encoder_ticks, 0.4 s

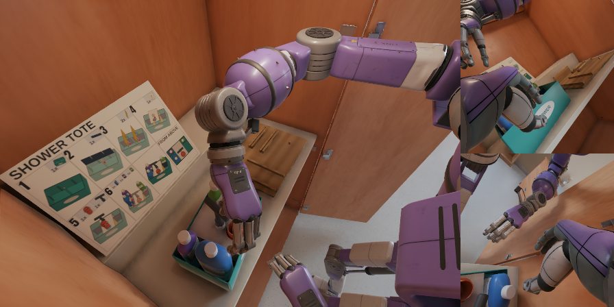R joints 110 1 -89 82 122 -64 -83, 367 205 292, 16 29 -95, -87 50 0, 60, tips 15 9 124, 21 84 125, 4 85 125, -12 85 122. L joints -44 37 11 136 -61 14 84, 248 180 126, 48 -34 -81, -66 47 -59, 22, tips 15 -28 124, 21 -66 125, 4 -65 125, -13 -66 122. Torso joints 482. Base. Camera 257 346 697, 39 -55 -74, -86 -51 -7
3298,2061,1035,2980,3440,1324,1102,60,15,9,124,21,84,125,4,85,125,-12,85,122,1549,2472,2177,3598,1359,2210,3001,22,15,-28,124,21,-66,125,4,-65,125,-13,-66,122,482,0,0,2048

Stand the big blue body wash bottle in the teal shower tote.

done
